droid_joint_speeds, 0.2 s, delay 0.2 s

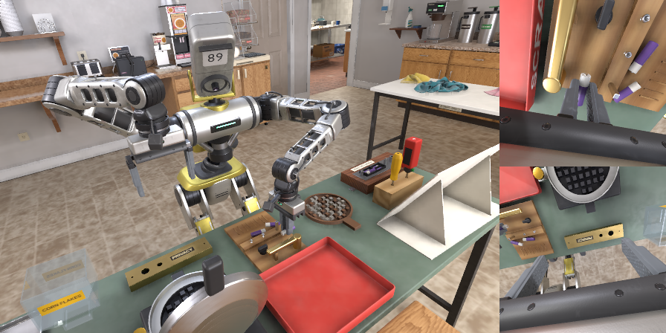R joints -19 132 37 100 -49 93 -148, 384 -296 335, 0 0 -100, 0 -100 0, 110. L joints 95 17 -107 96 93 -74 -8, 419 20 58, 1 0 -100, -100 -7 -1, 13. Torso joints 309. Base. Camera 994 -418 671, -77 43 -47, 52 85 -8

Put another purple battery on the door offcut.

[0.00, 0.01, 0.01, -0.01, 0.01, 0.01, 0.00, 0.00, 0.21, 0.95, -0.06, 0.59, 0.00, -0.04, -0.41, 1.00, -0.003, 0.000, 0.000, 0.00]
